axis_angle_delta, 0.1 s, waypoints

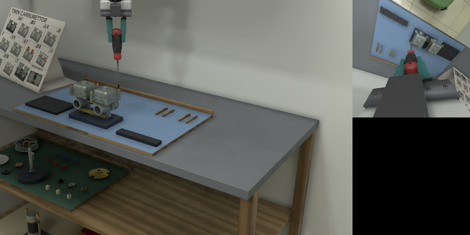R 653 -93 307, 0 0 -100, -58 81 0, 31. Base. Camera -581 -1080 705, 78 48 -39, 53 -85 2

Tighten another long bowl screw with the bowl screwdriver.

position: 0.1 -0.2 0.0; rotation: 0.00 0.00 1.00 41.6; gripper: 2.2
base: 0.0 0.1 0.0
